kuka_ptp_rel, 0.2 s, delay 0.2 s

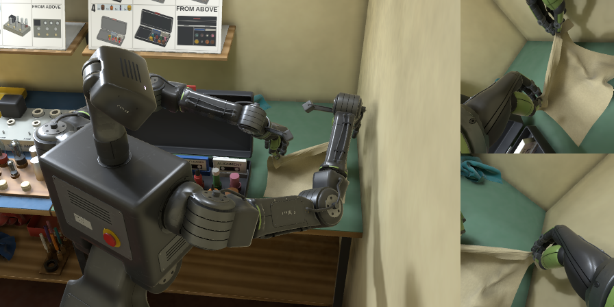R joints 61 22 -30 65 44 -75 -5, 675 -207 941, 3 1 -100, 93 37 3, 0, tips 15 45 122, 22 56 125, 5 55 124, -12 52 122, -28 54 109. L joints 85 5 -96 80 48 -74 82, 561 -69 897, 2 0 -100, -100 2 -2, 0, tips 16 -46 121, 22 -58 125, 4 -55 123, -13 -53 122, -28 -55 110. Torso joints 403. Base. Camera -544 -718 1953, 62 46 -63, 57 -82 -4

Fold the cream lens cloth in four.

R: PTP_REL {A1 -2.12, A2 1.31, A3 0.43, A4 2.74, A5 0.20, A6 -0.07, A7 0.54}
L: PTP_REL {A1 -0.50, A2 0.15, A3 -0.22, A4 -0.39, A5 -0.42, A6 0.58, A7 -0.11}
